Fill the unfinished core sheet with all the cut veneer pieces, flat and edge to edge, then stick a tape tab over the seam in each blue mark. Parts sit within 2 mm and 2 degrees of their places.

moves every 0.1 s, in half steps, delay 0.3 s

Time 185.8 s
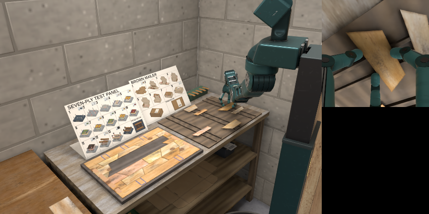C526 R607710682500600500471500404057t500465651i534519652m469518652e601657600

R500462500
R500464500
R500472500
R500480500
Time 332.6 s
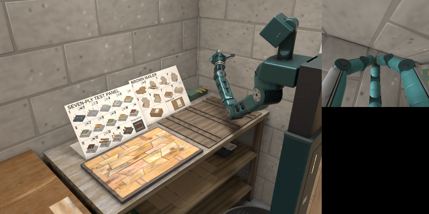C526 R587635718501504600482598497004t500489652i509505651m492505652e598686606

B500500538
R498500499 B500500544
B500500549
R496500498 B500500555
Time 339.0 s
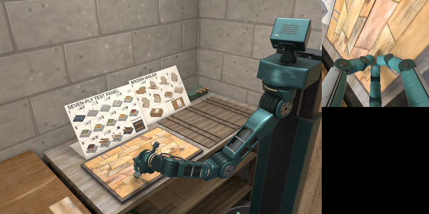C526 R467701496456577547553564444004t500489652i509505651m492505652e558688487

R508510493489500490500
R505508494489500490500
hold
hold
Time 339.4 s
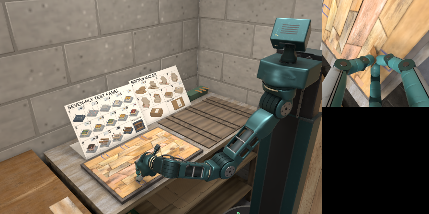C526 R469704493461582542556557440004t500489652i509505651m492505652e558688487

R500500500498500499500
hold
hold
hold
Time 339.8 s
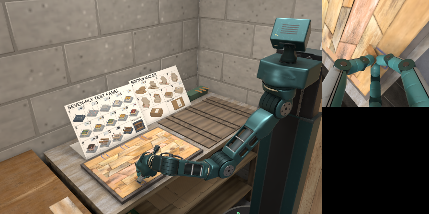C526 R470705492464585539558553438004t500489652i509505651m492505652e557687487

hold
hold
R499502502499498497500
R499506502489498490500
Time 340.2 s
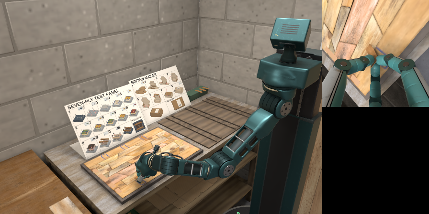C526 R470705492464585538558553438004t500489652i509505651m492505652e557687487

R498508504479498480500
R497508505468500470500
R495508504463500463500
R493506505462500465500
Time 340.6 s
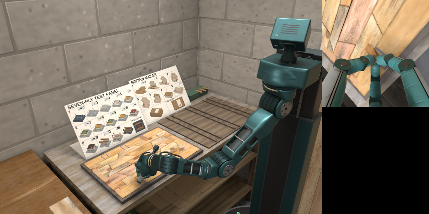C526 R470706492468589533561546436004t500489652i509505651m492505652e554685488

R495504506465500468500
R495504506468500470500
R495504506473498475500
R497506505483500485500
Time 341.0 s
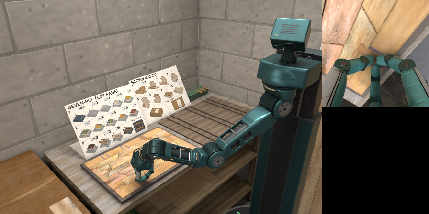C526 R469708493492599508569511428004t500489652i509505651m492505652e544674495

R499506502
R501508498
hold
R501510498
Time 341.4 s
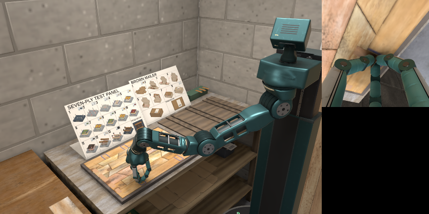C526 R469709494508599492569489428003t500489652i509505651m492505652e539667499

hold
hold
Rt500499500i501500500m499500500
Rt500498500i501501500m499501500
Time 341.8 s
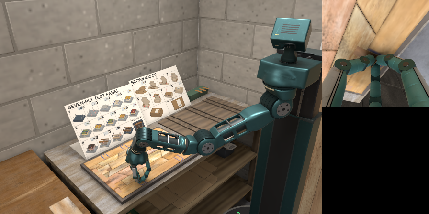C526 R469709494507599492569489428003t500490652i509505651m492504652e539667499

Rt500497500i502501500m498501500
Rt500496500i503502500m497502500
Rt500492501i506503500m492505501
Rt500484502i511506501m485509501
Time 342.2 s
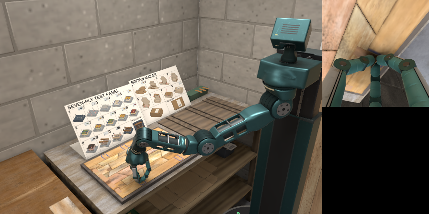C526 R469709494507599492569489428004t500489651i509505651m492505651e539667499

Rt500481503m481511502
R498504499t500480503i507504501m480511502
Rt500481505m481511503
Rt500484504m490506502
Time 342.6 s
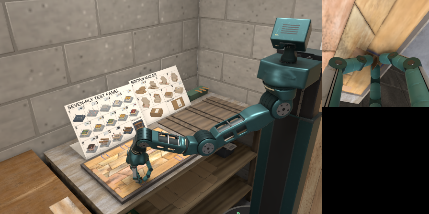C526 R470710494508599492569489428015t500485649i517510651m488507650e539667499

Rt500488504m502499501
Rm507496500
Rt500491504
Rt500492504
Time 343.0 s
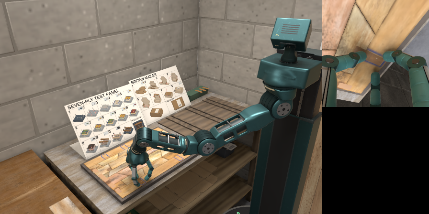C526 R469709493507599492569490428040t500472651i521512652m472516652e539667499

R498512504t500493504
hold
Rt500493503
R503512499
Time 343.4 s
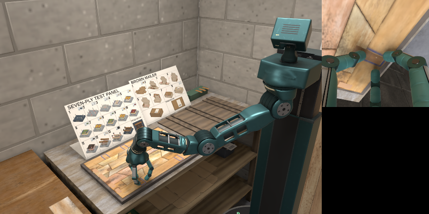C526 R469709493507599492569490428036t500472652i522512652m478513652e539667499

R505512496t500493503
R510512489
R514512485t500495502
R519514481
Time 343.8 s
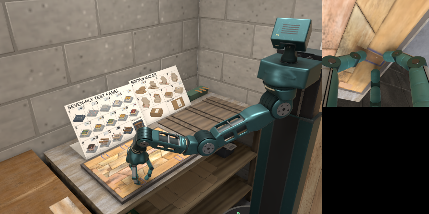C526 R469708493506600493569490428036t500472653i522512652m478513652e539667499

R522516475t500502500
R522516475t500506499
R519516481t500507498
R514516487t500508498
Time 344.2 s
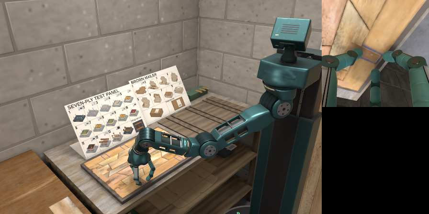C526 R472708491506600493569491428041t500465655i522512652m478513652e541669497

R509514491t500507498
Rt500505499
R505510496
R504502497t500502500
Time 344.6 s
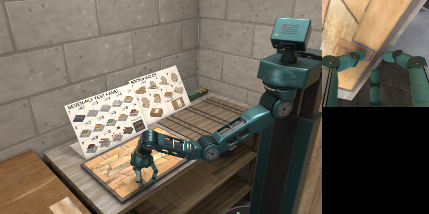C526 R474708488506600493569491428036t500472653i522512652m478513652e543672496

R504494497
R500480500
R500466500t500499500
R499464502
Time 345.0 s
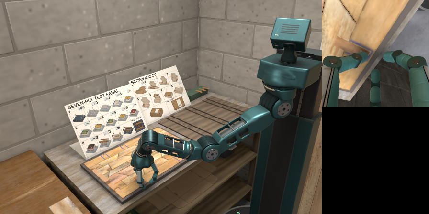C526 R475709487507599492569489428033t500476652i522512652m478513652e543672495

R499468502
R499478502t500499500
R500486500
R500492500
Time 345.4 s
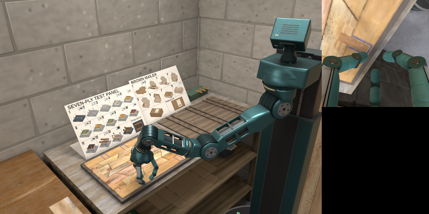C526 R475701487507599492569489428034t500475652i522512652m478513652e541669495

hold
R501500498
hold
hold
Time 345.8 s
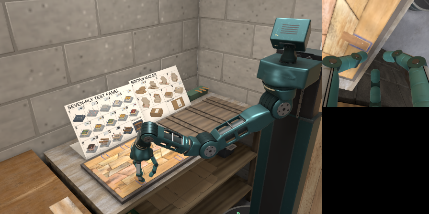C526 R475699487507599492569489428034t500475652i522512652m478513652e540668495

hold
R494496499500500509500
R486490497499498520500
R471486494501498534500
R459482492503496547500
R452474493505494556500
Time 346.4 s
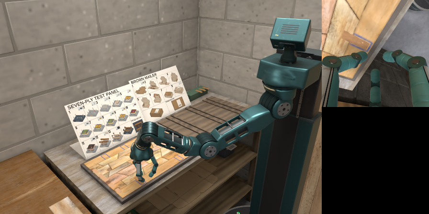C526 R474699487503600492569492428034t500475652i522512652m478513652e542670495

R450466492506494559500
R455458488507492560500
R462450483509490561500
R471444478510486559500
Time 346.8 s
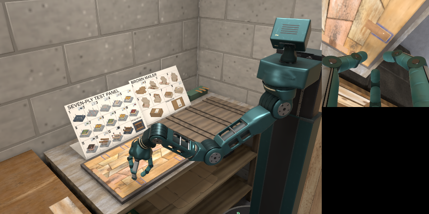C526 R464694486468595494570519431034t500475652i522512652m478513652e548680494

R480440474511484557500
R491440466512482556500
R497440458513480554500
R501450449516476548500
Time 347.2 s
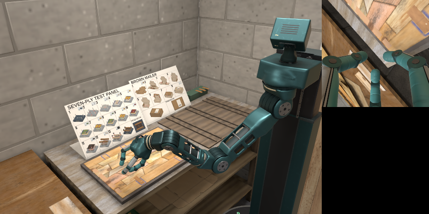C526 R456683482435576495562549438034t500475652i522512652m478513652e554687493

R502464447516476540500
R495490457512482524500
R489510474509490509500
R490512488
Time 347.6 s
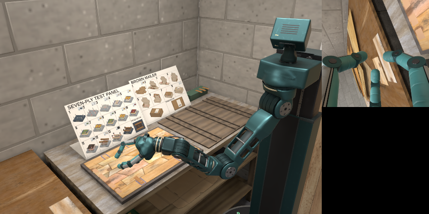C526 R454669472411544488544577455034t500475652i522512652m478513652e563696493

hold
R500500500500500500500
hold
hold
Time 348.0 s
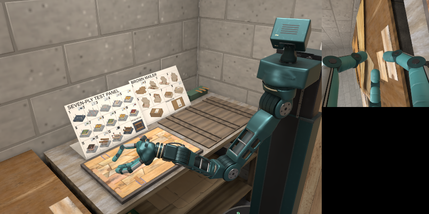C526 R452670467409538484541583462034t500475652i522512652m478513652e564696492

R499492502e500490500
R499476502e500476500
R500460500e498462499
R502448501e496456498
R502450501e498456499
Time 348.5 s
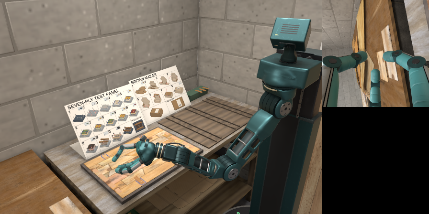C526 R452669467409538484541583462034t500475652i522512652m478513652e564695492

R500456500e498456499
R500460500e500458500
R500458500e500458500
R500466500e502460501
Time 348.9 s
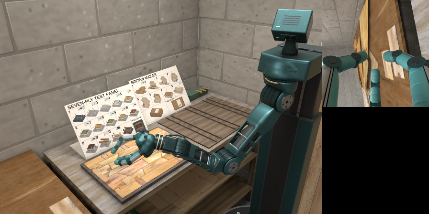C526 R452659467409538484541583462034t500475652i522512652m478513652e563686492

R500480500e504472502
hold
hold
hold
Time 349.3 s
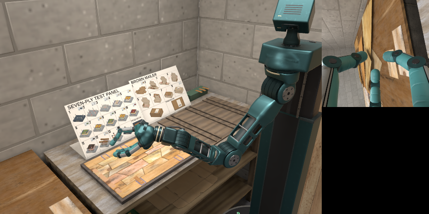C526 R452650467409538484541583462034t500475652i522512652m478513652e564676492

hold
R499498502
B495500501
B484500501
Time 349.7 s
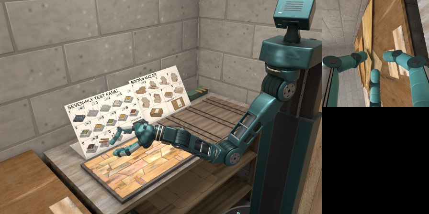C526 R452650467409538484541583462034t500475652i522512652m478513652e564676492

R504498502 B469500501
B455500500
B446500500
R506494505500500500500 B443500501
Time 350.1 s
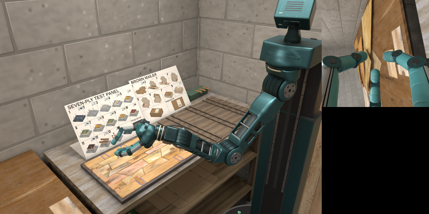C526 R456651470409538484541583462034t500475652i522512652m478513652e569676497

B446500501
B453500501
B464500500
B480500500
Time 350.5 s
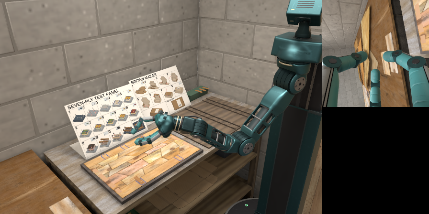C526 R473649486409538484541583462034t500475652i522512652m478513652e582676509

B493500499
B500500495
B501500488
B501500480
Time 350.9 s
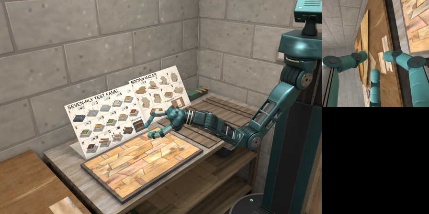C526 R483649495409538484541583462034t500475652i522512652m478513652e593676520

R504496506 B500500473
B500500467
R499500502 B500500461
B500500455
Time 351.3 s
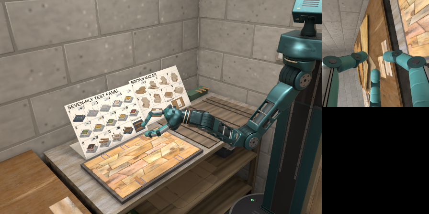C526 R479650501408538488540583460034t500475652i522512652m478513652e592676522

R497500501 B500500449
B500500444
B500500439
R501500503 B500500434
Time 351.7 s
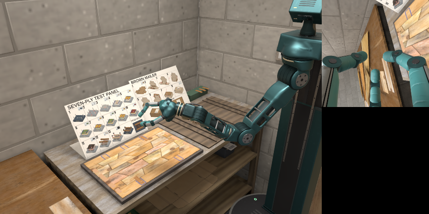C526 R473650528408538501534583455034t500475652i522512652m478513652e587676533

B500500430
B500500426
B500500423
B500500420
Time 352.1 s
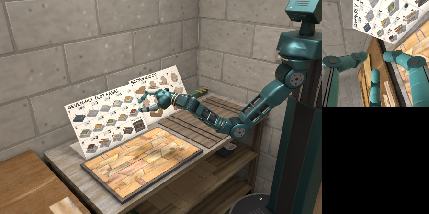C526 R471650565410538519524583449034t500475652i522512652m478513652e584676547

B500500418
B500500417
B500500415
B500500414
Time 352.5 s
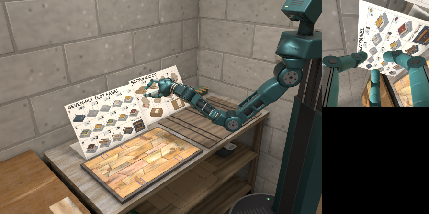C526 R478650609417538540512583445034t500475652i522512652m478513652e584676565

R502500501 B500500414
B500500415
B500500416
B500500418
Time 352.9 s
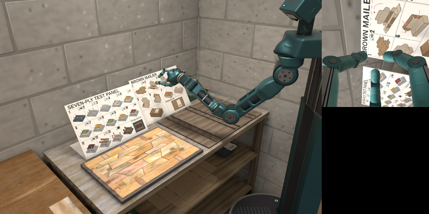C526 R495650648428538557499583444034t500475652i522512652m478513652e587676580

B500500420
B500500423
B500500427
B500500431
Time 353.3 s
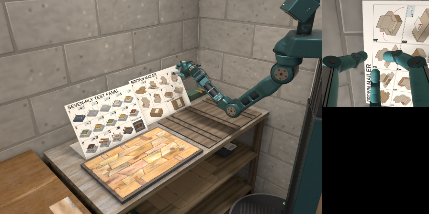C526 R527650691446538575484583446034t500475652i522512652m478513652e598676601

B500500435
R498498499 B500500439
B500500444
R498500499 B500500450
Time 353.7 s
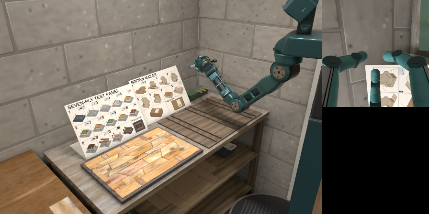C526 R558650715463538585473583451034t500475652i522512652m478513652e608676613

B500500456
B500500462
R499500497 B500500468
B500500475
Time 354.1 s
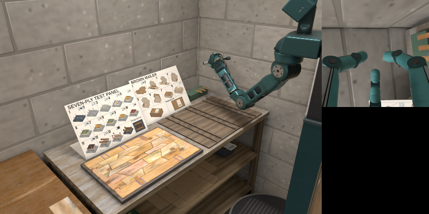C526 R583650729477538589465583456034t500475652i522512652m478513652e617676620

R498500499 B500500481
B500500488
R496498498
hold
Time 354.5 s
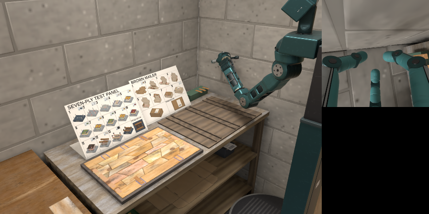C526 R597650734484538591462583459034t500475652i522512652m478513652e623676623

hold
hold
hold
R502488492506500501500
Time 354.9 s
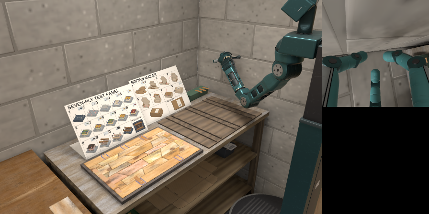C526 R598649735485538591462583459034t500475652i522512652m478513652e623676623

R504474484513498500500
R508466475526492493500
R513468471537486485500
R502490474534480477500
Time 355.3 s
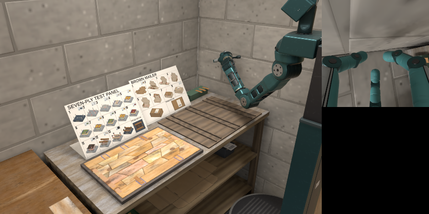C526 R598647733484534593462584463034t500475652i522512652m478513652e623677622

R487518482526474471500
R476544490516474470500
R471554494507476474500
R477544497501482480500
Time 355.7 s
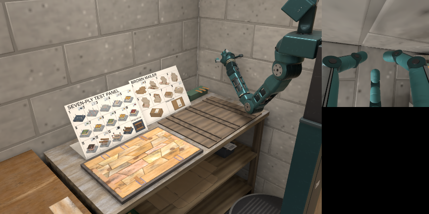C526 R598644728475515596480596480034t500475652i522512652m478513652e629684615

R484532496499488488500
R487526498499490493500
R489524499499490493500
R489524499499492493500
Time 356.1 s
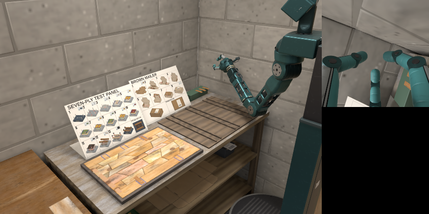C526 R593653727464517592498598480034t500475652i522512652m478513652e632686612

R487528498500492491500
R477548497497484487500
R469576495494478481500
R462594494489474478500
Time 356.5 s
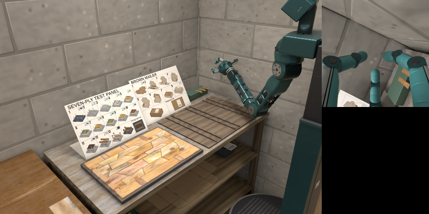C526 R591658726460520589504598480034t500475652i522512652m478513652e633686612

R462600494483474480500
R462600496480476483500
R462598496477478484500
R461590498478480486500
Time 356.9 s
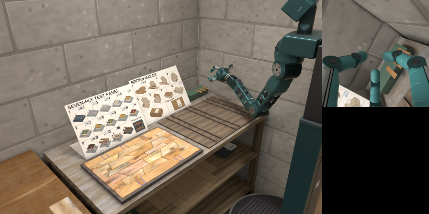C526 R582678725448533579523594475034t500475652i522512652m478513652e634686612

R460582500477482488500
R465562502480488492500
R476542503485492494500
R487522503
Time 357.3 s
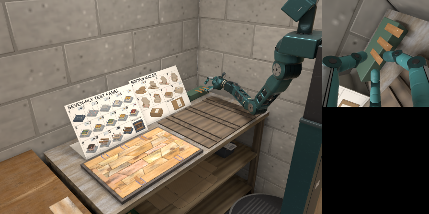C526 R574698724442551564537586465034t500475652i522512652m478513652e632683617

R495506502496500498500
R500500500498500499500
hold
hold
